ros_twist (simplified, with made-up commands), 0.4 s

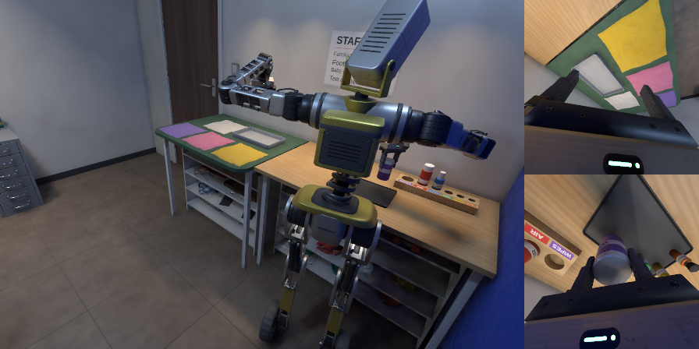R 401 -160 944, 0 0 -100, -65 76 0, 56. L 409 519 1143, 27 15 -95, -50 87 0, 110. Base. Camera -879 -68 1451, 81 35 -47, 42 -90 6

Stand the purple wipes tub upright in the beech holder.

right_twist: {linear: {x: 0.147, y: -0.131, z: 0.001}, angular: {x: -0.01, y: 0.00, z: 0.12}}
right_gripper: {position: 0.052}
left_twist: {linear: {x: 0.000, y: 0.000, z: 0.000}, angular: {x: 0.00, y: 0.00, z: 0.00}}
left_gripper: {position: 0.110}
cmd_vel: {linear: {x: 0.000, y: 0.000}, angular: {z: 0.000}}
